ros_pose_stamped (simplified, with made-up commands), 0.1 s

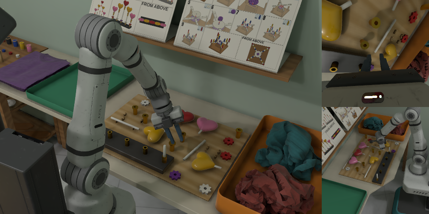R 414 -152 871, 1 -42 -91, 38 -84 39, 24. Base. Camera -497 -480 1685, 75 33 -57, 41 -91 2
pose: {position: {x: 0.4140, y: -0.1517, z: 0.8709}, orientation: {x: 0.958, y: 0.192, z: -0.036, w: 0.210}}
gripper: {position: 0.0242}
base: {forward: 0.0000, left: 0.0000, turn_left: 0.000}

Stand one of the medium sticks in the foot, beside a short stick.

pose: {position: {x: 0.4235, y: -0.1611, z: 0.8677}, orientation: {x: 0.970, y: 0.147, z: 0.031, w: 0.191}}
